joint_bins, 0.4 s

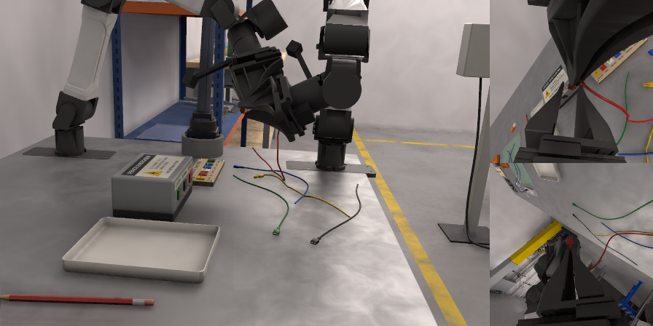R joints 85 17 92 34 138 -25, 237 107 1028, 77 33 -54, -60 11 -79, 3. L joints 7 -1 122 59 28 31, 254 112 1020, -12 -88 -47, -46 46 -76, 24. Camera 1118 141 1168, -96 -3 -28, -5 100 4

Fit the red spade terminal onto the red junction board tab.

128 128 128 129 126 128 0 121 128 113 145 138 87 80
